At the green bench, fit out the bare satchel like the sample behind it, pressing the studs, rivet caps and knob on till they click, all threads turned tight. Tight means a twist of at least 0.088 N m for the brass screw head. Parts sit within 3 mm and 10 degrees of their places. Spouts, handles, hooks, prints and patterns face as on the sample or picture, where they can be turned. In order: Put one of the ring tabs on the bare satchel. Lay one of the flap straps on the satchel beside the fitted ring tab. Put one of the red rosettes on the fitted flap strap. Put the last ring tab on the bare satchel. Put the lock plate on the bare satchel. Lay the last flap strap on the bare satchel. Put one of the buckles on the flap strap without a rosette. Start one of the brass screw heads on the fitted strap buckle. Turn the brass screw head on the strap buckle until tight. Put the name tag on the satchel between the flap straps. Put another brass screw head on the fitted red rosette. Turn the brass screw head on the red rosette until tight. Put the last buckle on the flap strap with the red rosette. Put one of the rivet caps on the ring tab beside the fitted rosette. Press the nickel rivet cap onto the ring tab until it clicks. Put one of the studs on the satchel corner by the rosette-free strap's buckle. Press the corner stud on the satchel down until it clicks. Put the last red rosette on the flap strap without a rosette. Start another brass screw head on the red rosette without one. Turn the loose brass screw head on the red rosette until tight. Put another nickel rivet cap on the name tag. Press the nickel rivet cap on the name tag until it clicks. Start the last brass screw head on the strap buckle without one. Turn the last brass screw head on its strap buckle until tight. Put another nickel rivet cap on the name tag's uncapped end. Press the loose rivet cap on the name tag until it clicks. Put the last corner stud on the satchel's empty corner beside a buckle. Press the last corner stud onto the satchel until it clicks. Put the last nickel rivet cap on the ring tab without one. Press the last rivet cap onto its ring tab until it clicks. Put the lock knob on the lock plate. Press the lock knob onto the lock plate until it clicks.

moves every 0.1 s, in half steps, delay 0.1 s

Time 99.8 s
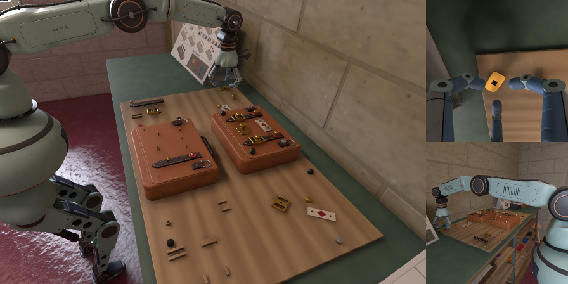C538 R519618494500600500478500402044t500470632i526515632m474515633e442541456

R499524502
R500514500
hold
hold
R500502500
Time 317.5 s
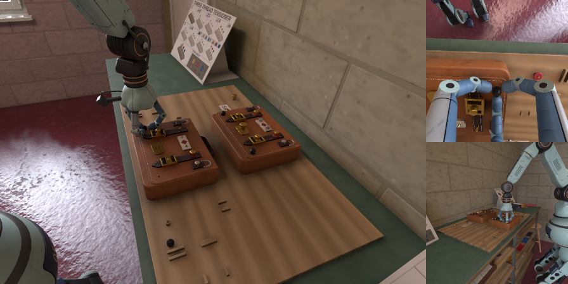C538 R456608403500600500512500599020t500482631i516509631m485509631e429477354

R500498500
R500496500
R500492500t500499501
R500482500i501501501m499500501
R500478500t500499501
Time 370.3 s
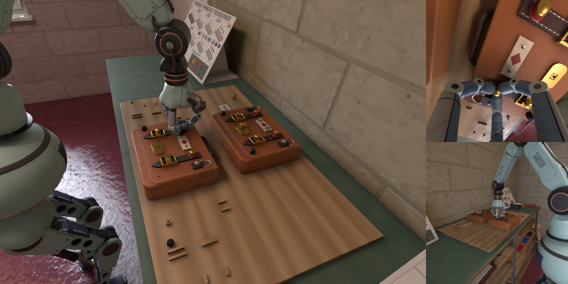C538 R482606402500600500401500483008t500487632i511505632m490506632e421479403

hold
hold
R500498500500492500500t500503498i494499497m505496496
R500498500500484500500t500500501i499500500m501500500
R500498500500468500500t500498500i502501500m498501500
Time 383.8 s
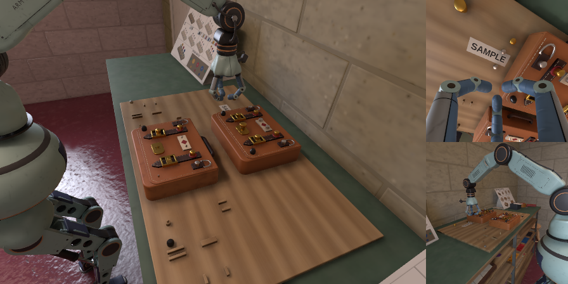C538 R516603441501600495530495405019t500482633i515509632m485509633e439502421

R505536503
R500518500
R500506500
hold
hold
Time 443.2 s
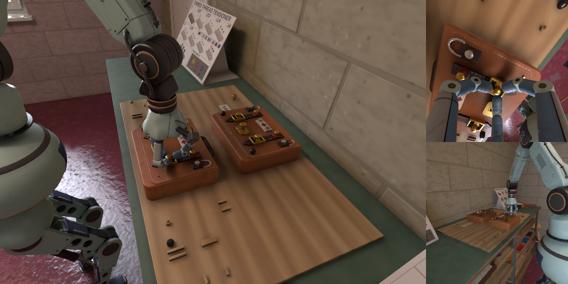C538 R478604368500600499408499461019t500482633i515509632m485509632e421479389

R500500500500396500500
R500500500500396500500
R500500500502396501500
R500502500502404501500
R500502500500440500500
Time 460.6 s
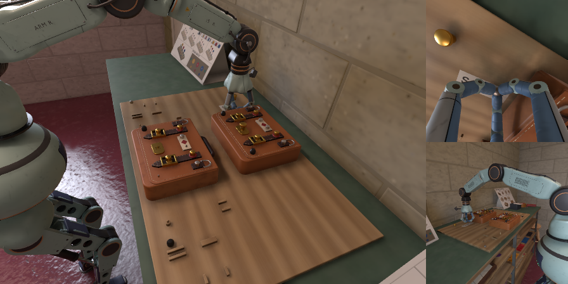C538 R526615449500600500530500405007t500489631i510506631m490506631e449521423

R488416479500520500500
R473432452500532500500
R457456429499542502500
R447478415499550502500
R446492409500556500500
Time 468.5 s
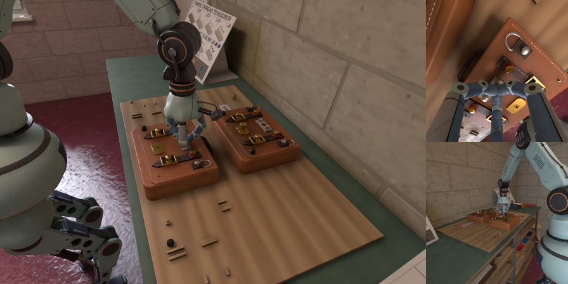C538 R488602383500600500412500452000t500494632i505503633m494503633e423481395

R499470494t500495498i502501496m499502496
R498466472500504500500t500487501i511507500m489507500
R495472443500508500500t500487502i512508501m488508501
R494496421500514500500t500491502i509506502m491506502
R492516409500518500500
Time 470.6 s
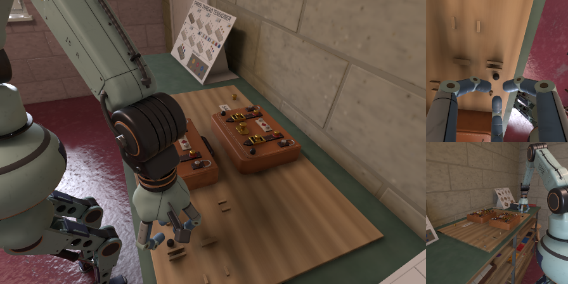C538 R483611323500600499400500502023t500480633i517510633m483510632e429492364

R502524501500498500500
R502532501500496500500
R500534500
R500532500
R500530500
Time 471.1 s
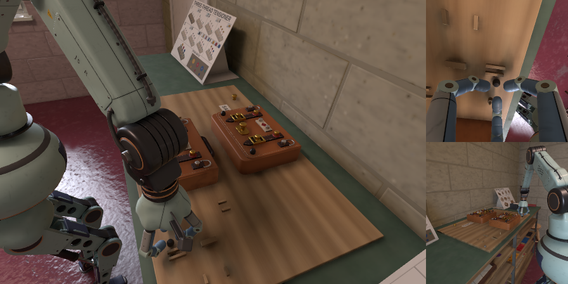C538 R483618323500600499400500501026t500479633i518510633m482511632e432496363

R499522502
R500514500
hold
R500502500
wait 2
R499500502500498500500t500502499i498499499m502499499
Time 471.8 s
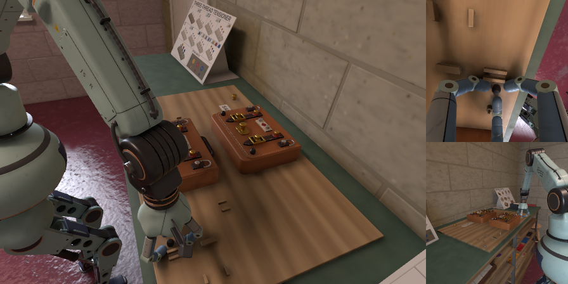C538 R483622323500600499400500500026t500479633i518510633m482511632e433498362

R498498503500496500500t500505498i494496497m506496497
R495498504500494500500t500508496i490494494m509494494
R495500504500494500500t500508496i490494494m509494494
R495500504500494500500
R494500505500494500500t500505499i495497498m505498499
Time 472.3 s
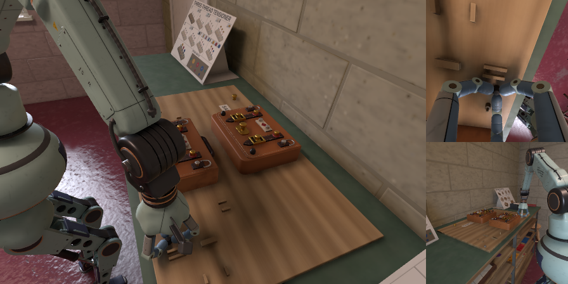C538 R482622324500600499400500496011t500485630i511507629m489506628e433497362

R495500504500494500500t500501500i499499500m501500501
R495502504500496500500i500499501m500500501
R496502502t500500501
Rt500501501
Ri500499501m499501502
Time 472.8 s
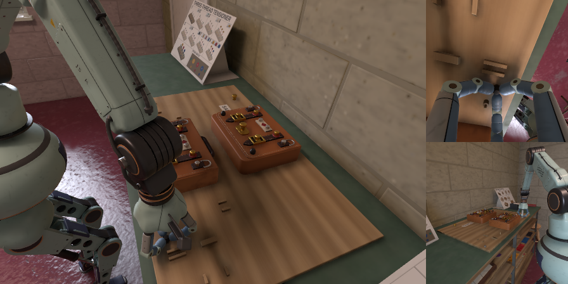C538 R481621325500600499400500493010t500485631i511507630m489506629e432496363

Rt500500501i501500501
hold
R501504498i500499500m500500499
R504506498t500499500i501500500
Rt500497500i502501500m498501499
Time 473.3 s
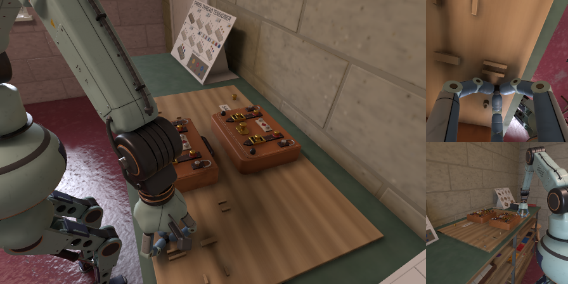C538 R481622325500600499400500493012t500485632i512507630m488507630e432496363

hold
hold
Rt500499500i501501500
Ri501501500m499500500
R500504500t500499500i502501501m498501501
R500510500t500499501m498501502
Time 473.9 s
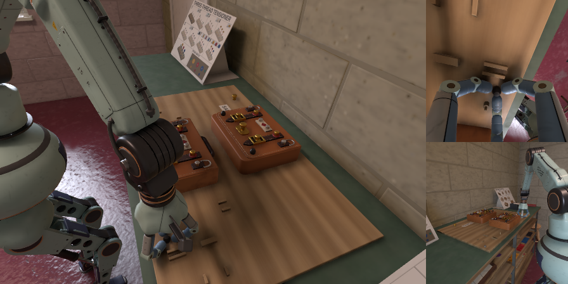C538 R482622324500600499400500493017t500482632i514508631m486508630e433496363

R500500500i502501501m498501502
Rt500498502i502501502m498501502
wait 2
Rt500498501
Rm498501501
Rt500501501i499499501m500500501
Rt500504501i497498501m503498501
R500504500
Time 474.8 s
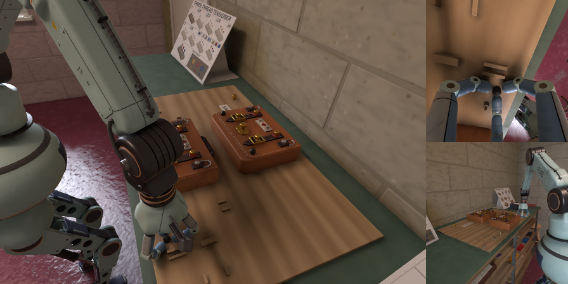C538 R482622324500600499400500493019t500483633i515509632m485508632e433496363

Rt500505500i496497500m504498500
Rt500504500i496497500m504498500
R500504500t500504500i496497500m504498500
Rt500501499i497498498m503499498
Rt500504497i493496495m507496495
Rt500507494i489494491m510494491
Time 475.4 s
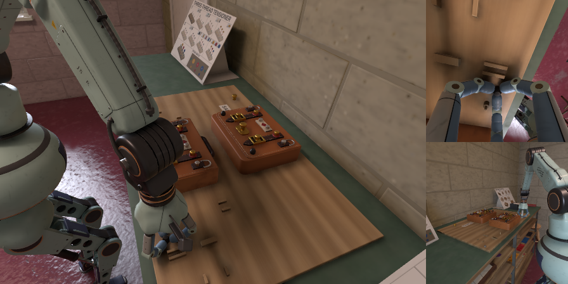C538 R481622324500600499400500493012t500487633i512507633m488507633e433496363

Rm510495493
Ri491495494m509495494
Rt500506496i491495494
hold
R500500500
R500494500
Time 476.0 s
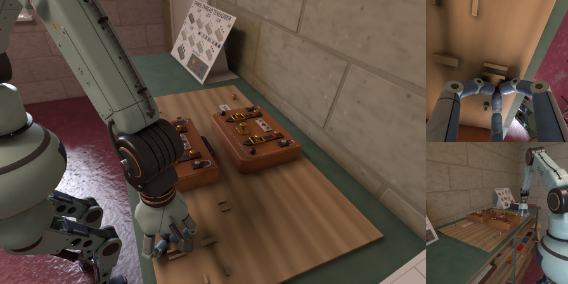C538 R482622324500600499400500493010t500487631i511507631m489506631e433497363

R500486500
R498470506500496500500
R495456514500492500500
R490448532500488500500
R485450553500482500500
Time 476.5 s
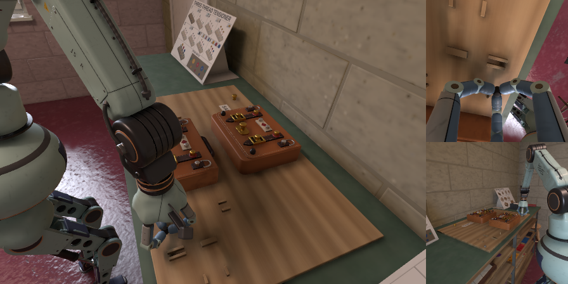C538 R481613328501600499401500487010t500487631i511507631m489506631e429490367

R485458567500478500500
R482464575502476501500
R482470575502478501500
R482472575502480501500
R483482571502484501500
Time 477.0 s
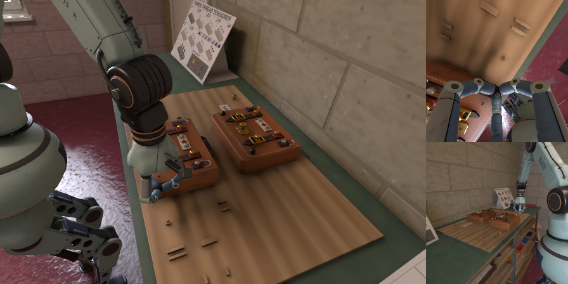C538 R476604345501600499405501469010t500487631i511507631m489506631e422481377

R486492563502488501500
R490504542500492500500
R496514519
R499516504502500501500
hold
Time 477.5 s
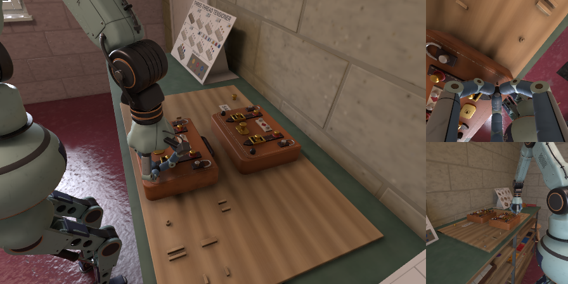C538 R473604357500600500408500461010t500487631i511507631m489506631e419478384

hold
hold
hold
R501504498
R501508498
R501508498501500503500
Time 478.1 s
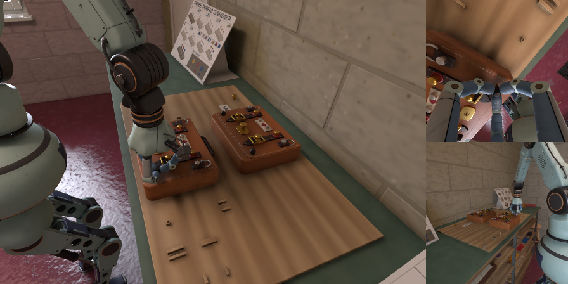C538 R474605357500600500408500462010t500487631i511507631m489506631e420478384

R503506499
R502506501
R500508500
R498510499
R498510499
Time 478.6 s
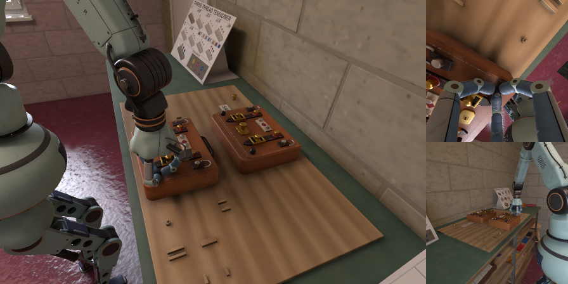C538 R474607356499600500408499462010t500487631i511507631m489506631e421480383

R500506500
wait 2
Rt500504498i494496496m506497496
Rt500501499i498499499m502499499
Rt500499500i501501500m499501500
Rt500497500i503502500m497502500
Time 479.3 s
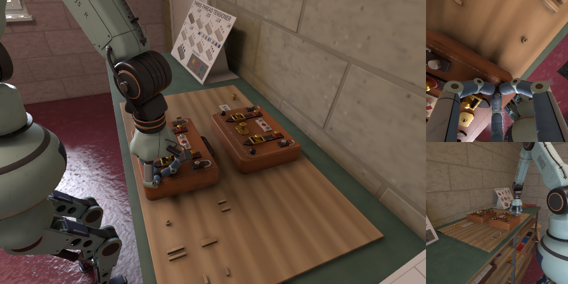C538 R474608356499600500408499462011t500487631i512507631m488506631e422480383

Rt500495500i504502500m496502500
hold
hold
Ri502501501m498501501
R500500500t500498501i502501501
Ri502501501m498501501
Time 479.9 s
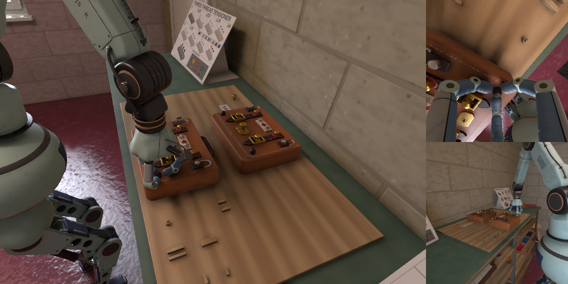C538 R474608357499600500408499462020t500482631i515509631m485508631e422480383

R500500500
R500498500
R500494500
R500482500
R500474500m500501500
R500482500t500500501
Ri501500501m499501501
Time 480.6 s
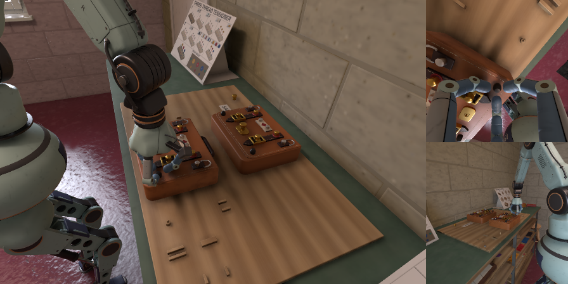C538 R474604357499600500408499462023t500480632i517510632m483509632e419478384

hold
hold
R500496500t500505500i496498500m504498500
R500492500
Rt500505500i496498500m504497500
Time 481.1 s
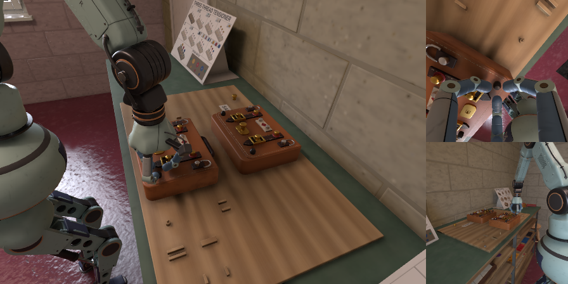C538 R474603356499600500408499462017t500484633i515509633m485509633e419478384

Rt500504500i496498500m504497500
R500502500t500504500i496498500m504497500
R500504500t500504500i496497500m505498500
Rt500504500i496497500m505498500
R500502500t500505500i496497500m505498500
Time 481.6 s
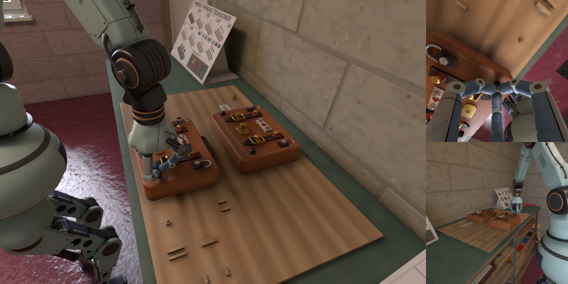C538 R474603356499600500408499462006t500490633i510506633m491505633e419478384

R500502500t500505500i495498500m505497500
Rt500504500i495498500
R500502500t500502499i497498498m503498498
R500504500t500504497i495497496m505497496
R500510500
R500516500t500506496i493496495m507495495
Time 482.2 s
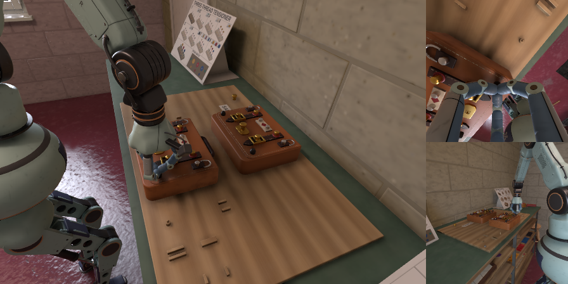C538 R474604356499600500408499462000t500493633i507504633m494505633e419478384

R500522500t500511493i486492489m513491489
R500526500500500500500t500515489i481489483m519488483
R500528500
R498528499i482490486m517489486
hold
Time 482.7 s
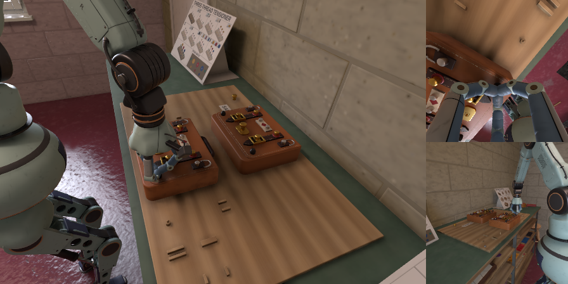C538 R474605356500600500408500462000t500495631i506504631m495504631e420479384

Rt500513492
R498518499
R498508499
R498498499t500513491
R498490499m517489485
R498488499
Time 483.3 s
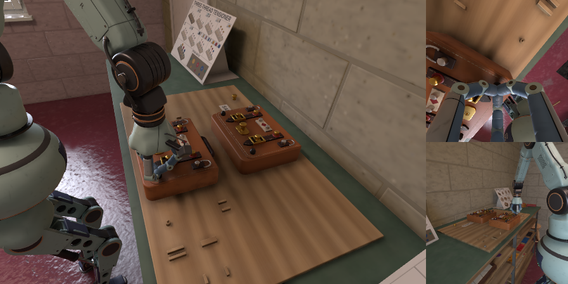C538 R474604356499600500408499462000t500495632i506503632m495504632e419478384

hold
hold
Ri482490484
R502498501i483490485
R501484503t500507493i489494489m511492489
R498468506500498500500t500496498i500500497m499499497
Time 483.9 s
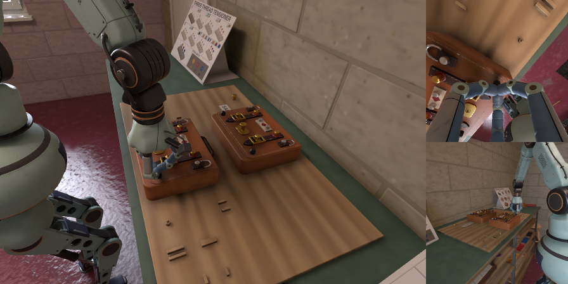C538 R474603356499600500408499462000t500495632i506503632m495504632e419478384

R487460525500492500500t500487500i509506500m489505500
R480462550500484500500t500488501i510507501m488506501
R470480574500474500500m491505502
R465500590500464500500
R461510595500458500500
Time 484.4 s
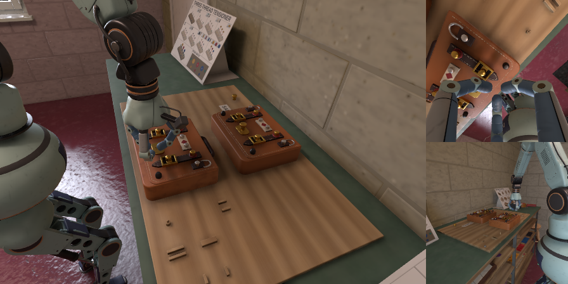C538 R470594366500600500413500451019t500482632i515509632m485509632e410472391

R463510596502454501500t500501500i500500501
R463510596502454501500t500501500i499500500
R462512598502454501500
R462512598502452501500
R461512595502452501500
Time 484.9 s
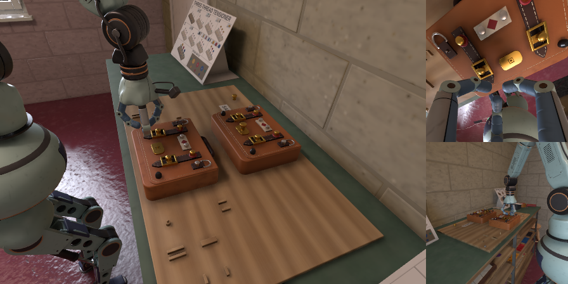C538 R459597392500600499440499420021t500482633i516510633m484509632e402468401

R461512595502454501500
R463512596502452501500
R465512597502452501500
R463512596502454501500
R463512599503454499500
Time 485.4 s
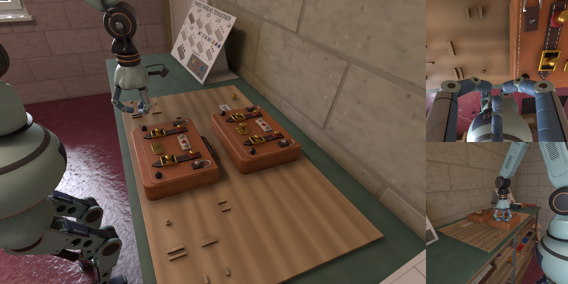C538 R448601421499600499486499401021t500482633i516510633m484509632e397468410

R463510596503454499500
R463510596502452501500
R465512597502452501500
R466512598502458501500
R466514595502462501500
